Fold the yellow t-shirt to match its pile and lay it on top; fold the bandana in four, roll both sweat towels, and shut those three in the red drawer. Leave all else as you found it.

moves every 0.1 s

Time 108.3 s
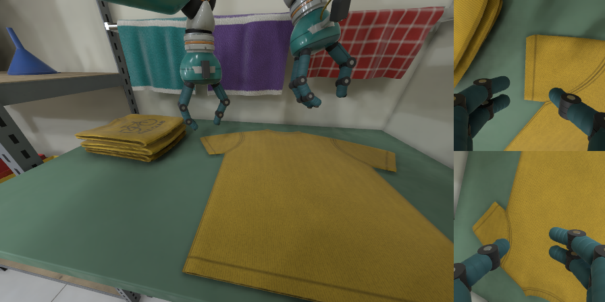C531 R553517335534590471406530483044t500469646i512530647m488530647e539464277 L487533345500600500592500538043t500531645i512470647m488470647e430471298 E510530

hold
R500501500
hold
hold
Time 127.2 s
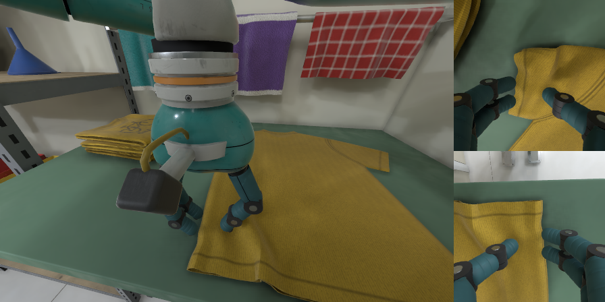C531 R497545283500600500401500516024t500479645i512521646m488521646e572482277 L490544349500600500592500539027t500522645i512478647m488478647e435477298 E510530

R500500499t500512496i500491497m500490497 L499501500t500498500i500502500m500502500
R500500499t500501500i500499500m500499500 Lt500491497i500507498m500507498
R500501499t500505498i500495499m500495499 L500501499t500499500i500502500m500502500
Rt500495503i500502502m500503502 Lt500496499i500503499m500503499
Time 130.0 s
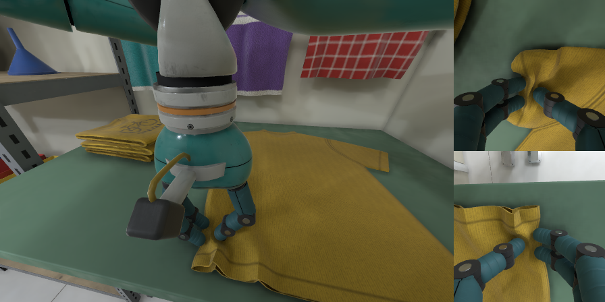C531 R497549282500600500401500516008t500487645i512511647m488512647e571485277 L490548349500600500592500539006t500512645i512489646m488488646e436479298 E510530

Rt500504500i500495500m500495500 Lt500496500i500505500m500504500
Rt500504500i500495500m500495500 Lt500496500i500505500m500504500
Rt500504500i500495500m500495500 Lt500496500i500505500m500504500
Rt500504500i500495500m500495500 Lt500496500i500505500m500505500
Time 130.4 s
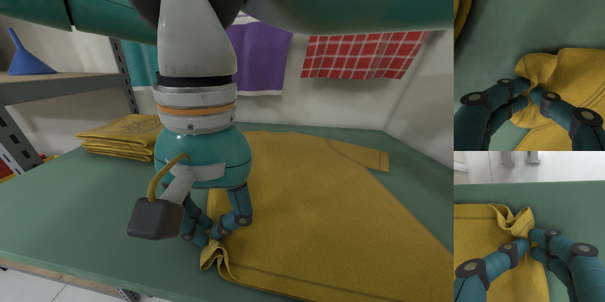C531 R497549282500600500401500516000t500491645i512506647m488507647e571485277 L490548349500600500592500539000t500509646i512493647m488492647e436479298 E510530

Rt500504500i500495500m500495500 Lt500495500i500506500m500505500
Rt500499500i500494500m500494500 Lt500500499i500506500m500505500
Rt500504498i500495498m500496498 Lt500500499i500503499m500506499
Rt500514494i500489495m500489495 Lt500493497i500506497m500505498
Rt500522489i500484491m500484491 Lt500484493i500511494m500509495
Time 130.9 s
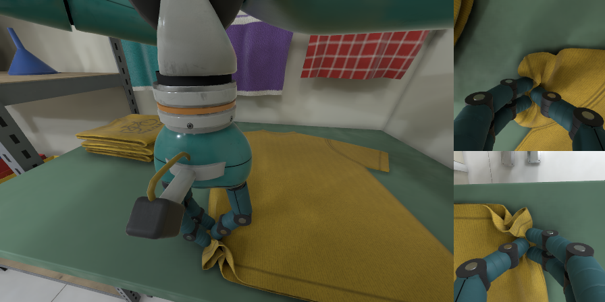C531 R497549282500600500401500516000t500491646i512504647m488503647e571485277 L489548349500600500592500539000t500509646i512496647m488496647e436479298 E510530

Rt500524487i500482490m500483491 Lt500477488i500517491m500515491
Lt500476487i500518490m500517491
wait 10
R500500500 L500499500
R500497500 L500496500
R500494500 L500493501
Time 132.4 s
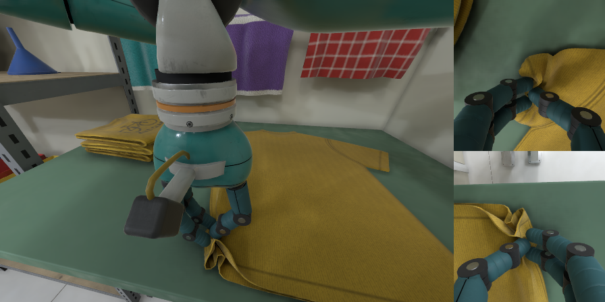C531 R497548282500600500401500516000t500492645i512504647m488502646e571484277 L490547348500600500592500539000t500508645i512496647m488496646e436478298 E510530

R500493500 L500491501
R499493500 L500491500
R499494500 L500492500
R499494500 L501492500
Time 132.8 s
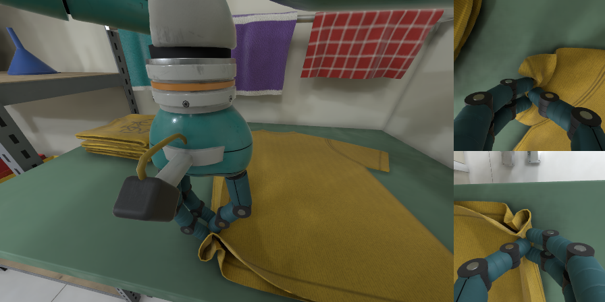C531 R497545282500600500401500516000t500493645i512504647m488502646e571483277 L489543349500600500592500539000t500507645i512496647m488496646e435476298 E510530

R500494500 L501493500
L500496500
hold
hold
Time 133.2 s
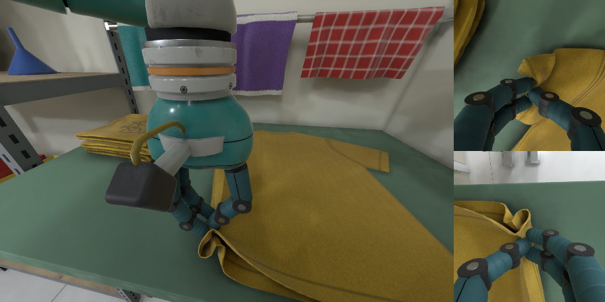C531 R497543282500600500401500516000t500493645i512504647m488502646e571482278 L490541349500600500592500539000t500507645i512496647m488496646e435475298 E510530

hold
hold
R502496500500500502500 L503492499501504500500
R504492499501500504500 L507483499503508500500
R507491498501500504500 L511480499504510500500
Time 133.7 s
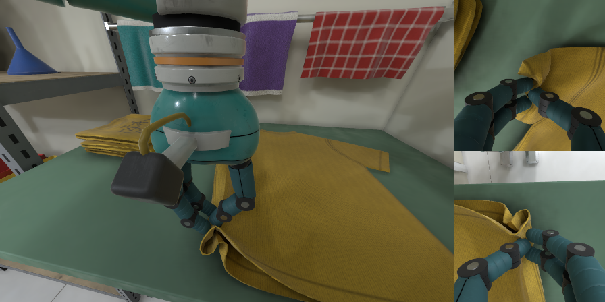C531 R498541282497600501401497516000t500493645i512504647m488502646e574481277 L491537349500600502594499533000t500507645i512496647m488496646e435473298 E510530

R507493498500500504500 L513483498503510500500
R507495499500500504500 L515485498502509499500
R508496499501500504500 L516486498503509499500
R508496499501500504500 L517489497503509500500
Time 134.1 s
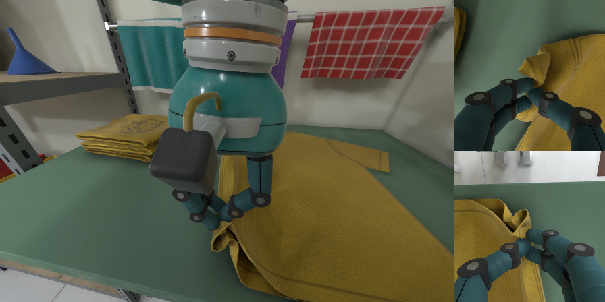C531 R501539281491600502402491516000t500493645i512504647m488502646e580481276 L497530348501600507598497519000t500507645i512496647m488496646e437470298 E510530

R508497498500500505500 L518490497503510501500
R508498498500499505500 L518491497503510501500
R508498499501500505500 L519492497503510501500
R507498499501500504500 L520492497503509500500
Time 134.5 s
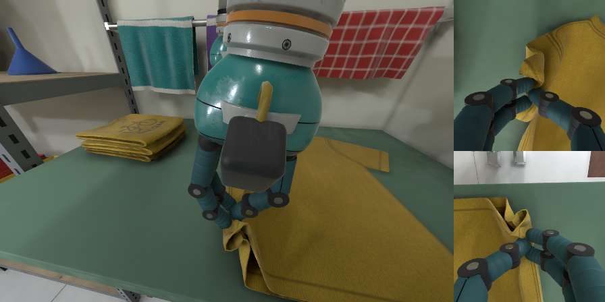C531 R504537281484599503403484515000t500493645i512504647m488501646e588482273 L505526347501599511600498504000t500507645i512496647m488496646e443467298 E510530

R508499498500500504500 L521493496503509500500
R508499498500500505500 L521494496503509500500
R508499499501500505500 L521496496503509501500
R508500498501500505500 L522498496503509501500
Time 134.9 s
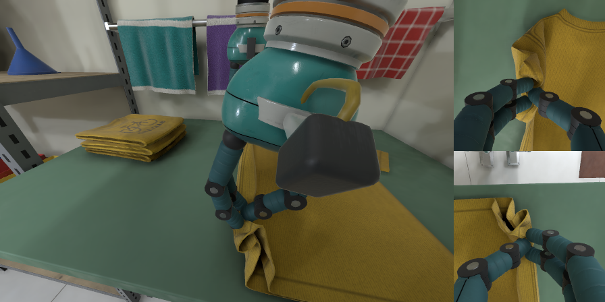C531 R508537280477597504404477515000t500493645i512504647m488501646e595483269 L515523345502599515600499490000t500507645i512496647m488496646e449466298 E510530

R508500499501500505500 L522499496504509501500
R509501499501500505500 L521501497504508501500
R508502499501500505500 L521504496504507500500
R507503498500500505500 L522506496504506500500
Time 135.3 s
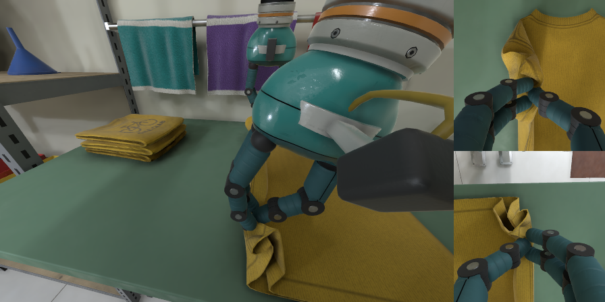C531 R511537280470595506406469515000t500493645i512504647m488501646e602485265 L524523344503598521598501478000t500507645i512496647m488496646e456465297 E510530

R507503498500500506500 L521507496504506501500
R508503498501499506500 L520508496504506501500
R508504499501500506500 L520509496505507501500
R501500500500500500500 L499499500500500500500
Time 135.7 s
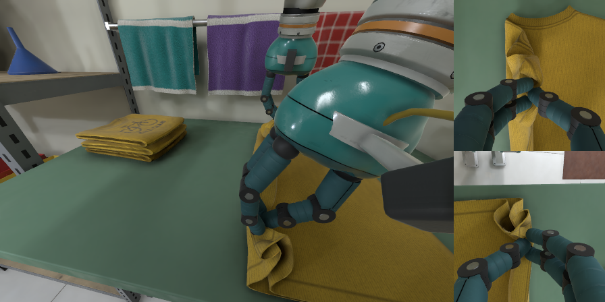C531 R513538279464593506408464514000t500493645i512504647m488501646e607487261 L533527343504596527595505469000t500507645i512496647m488496646e464467295 E510530

hold
hold
hold
hold
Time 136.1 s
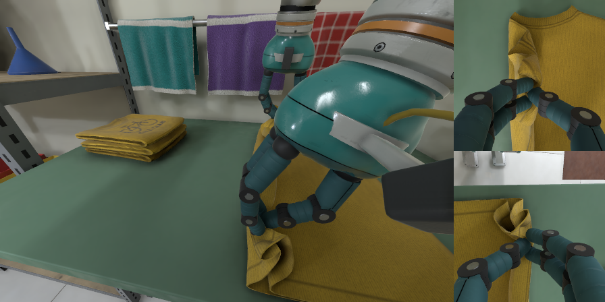C531 R513538279464593506408464514000t500493645i512504647m488501646e607487261 L531526343504597525596503472000t500507645i512496647m488496646e462466296 E510530

hold
hold
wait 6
Re500489502
Re501475505
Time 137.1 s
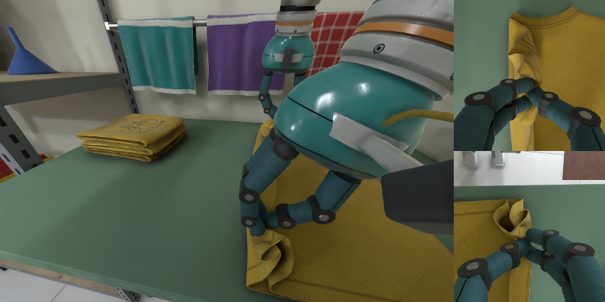C531 R513538279464593506408464514000t500493645i512504647m488501646e607486261 L531526343504597525596503472000t500507645i512496647m488496646e462466296 E510530

Re500467506
R500501499e498466506
Re497465505
Re495467504
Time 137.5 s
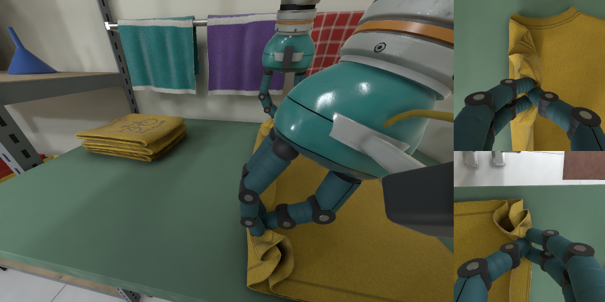C531 R513538279464593506408463514000t500493645i512504647m488501646e607471264 L531525343504597525596503472000t500507645i512496647m488496646e462466296 E510530

Re493467504
hold
hold
hold
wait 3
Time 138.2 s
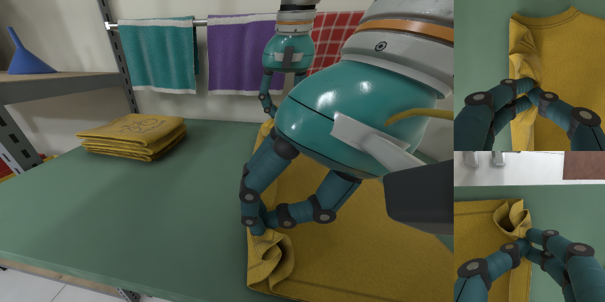C531 R513538279464593506408464514000t500493645i512504647m488501646e607470264 L531525343504597525596503472000t500507645i512496647m488496646e462466296 E510530

R502501500499500495500 L503501500
R502501500498500491500 L505502499501501500500
R500500500498500489500 L505502499501502500500
R500500500498500488500 L504503500501502500500
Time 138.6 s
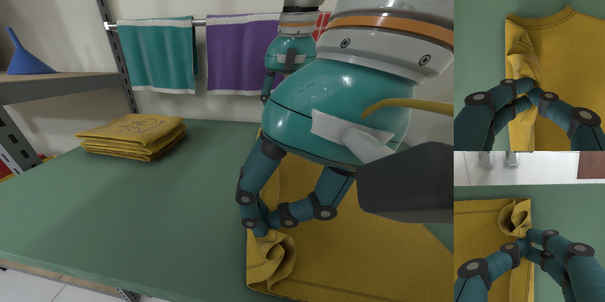C531 R513538279477597504404476515000t500493645i512504647m488501646e601468268 L532526343504597526595504470000t500507645i512496647m488496646e462467296 E510530

R501500500498500488500 L505504499
R502501500498501489500 L506504499501501501500
R503502500499501490500 L508505499502503501500
R503503500499500491500 L510507499502504500500
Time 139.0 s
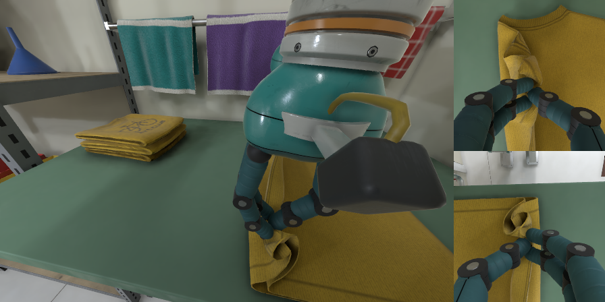C531 R515539279492600502402492516000t500493645i512504647m488501646e593465272 L536528342504596528594505467000t500507645i512496647m488496646e465467295 E510530

R504504499499500493500 L511510498502504501500
R505505499499500495500 L512511499503505501500
R506506499499500497500 L513512499503505501500
R505506499499500498500 L512514499502505501500
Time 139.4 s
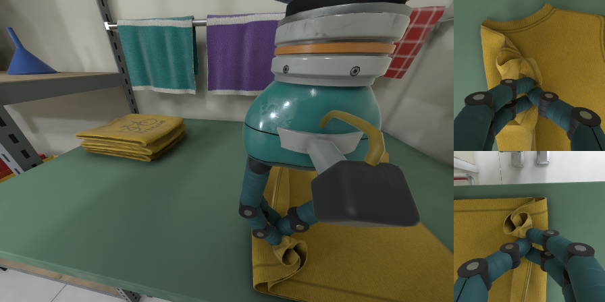C531 R517541279499600500401499516000t500493645i512504647m488501646e590464273 L541533342505595531591508460000t500507645i512496647m488496646e470470294 E510530

R505507499 L511515499502505501500
R504507498 L509516499503504501500
R503507498 L508516499503504501500
R502506499 L507515499502504501500
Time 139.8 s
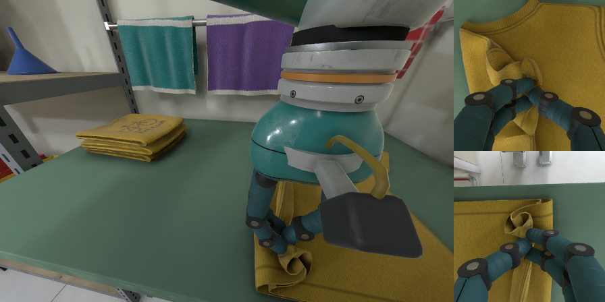C531 R519544278500600500401500516000t500493645i512504647m488501646e591466273 L545540342505594534588511455000t500507645i512496647m488496646e474474292 E510530

L504509500
R500501500 L502503500
hold
hold
R500501499 L503502500500501500500
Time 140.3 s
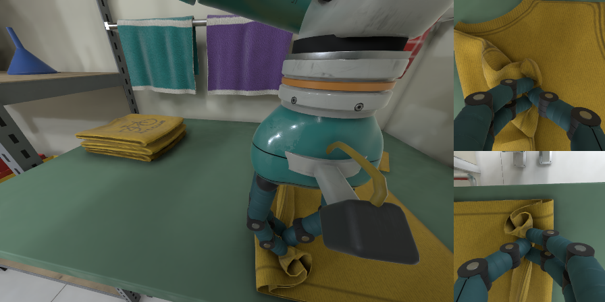C531 R519545278500600500401500516000t500493645i512504647m488501646e591467273 L546541342505594534588512454000t500507645i512496647m488496646e476475291 E510530

L506503500501501500500
R500501499 L508503499502501500500
R500501499 L508503499502502501500
R500502498 L508503499502502501500
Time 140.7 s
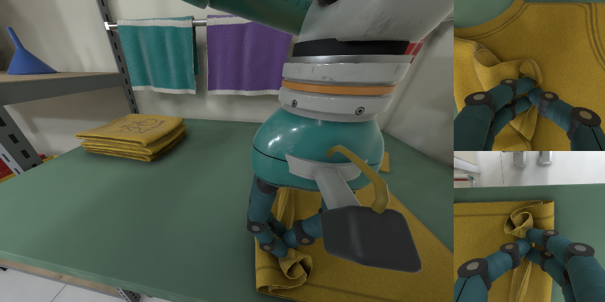C531 R519545278500600500401500516000t500493645i512504647m488501646e591467273 L549543342505593536587514452000t500507645i512496647m488496646e479476289 E510530

L507503499
L504502500
hold
hold
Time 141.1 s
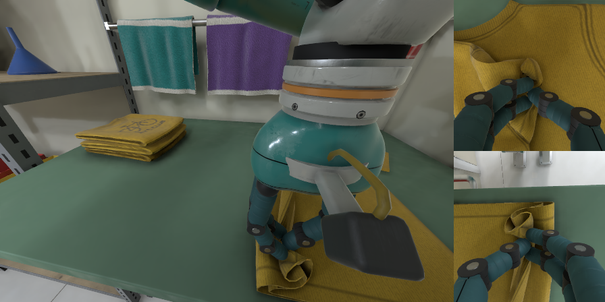C531 R519545277500600500401500516000t500493645i512504647m488501646e591467273 L550543342505593537586514452000t500507645i512496647m488496646e481477288 E510530

R505499499t500521488m500486492 L504499498m500516492
R510498498t500513492i500491494m500494495e508494496 L508497496501500500500t500487492i500509494m500507495
R511496497t500495498i500507498m500511499 L511496495502501500500t500505498i500492499m500492499
R510495498t500483501i500517500m500521501 L509495496503500499500t500517500i500483499m500483500
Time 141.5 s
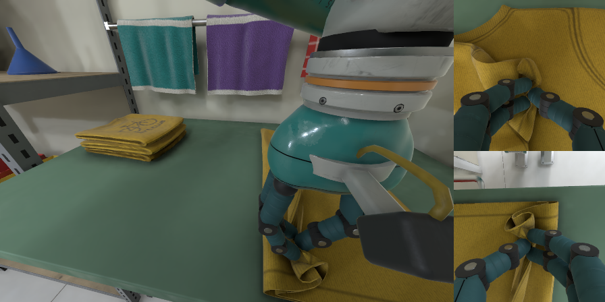C531 R523544277500600500401500516000t500491644i512508645m488506645e594465272 L554542340506592538586515451000t500509643i512493646m488492645e484476287 E510530

R507493500t500480502i500520501m500521502 L507493497t500520502i500480501m500480501
R504490502i500515501m500515501 L505490497501499499500t500515502
R501489503t500495500i500507500m500507500 L504489497t500506501m500493501
R500490504i500502500 L502488497t500501500i500498500m500498500
